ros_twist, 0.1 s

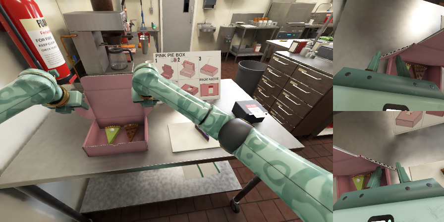R 618 35 1060, 57 5 -82, 7 -100 -1, 41. L 602 320 1064, 60 4 -80, 5 -100 -2, 42. Base. Head -5 40. Camera 142 -7 1409, 76 -6 -64, -8 -100 0

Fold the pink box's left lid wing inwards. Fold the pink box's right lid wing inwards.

right_twist: {linear: {x: -0.061, y: 0.045, z: -0.002}, angular: {x: -0.01, y: 0.04, z: -0.10}}
right_gripper: {position: 0.040}
left_twist: {linear: {x: -0.049, y: -0.052, z: 0.001}, angular: {x: -0.06, y: -0.01, z: 0.07}}
left_gripper: {position: 0.041}
cmd_vel: {linear: {x: 0.000, y: 0.000}, angular: {z: 0.00}}
head: {pan: 0.00, tilt: 0.00}
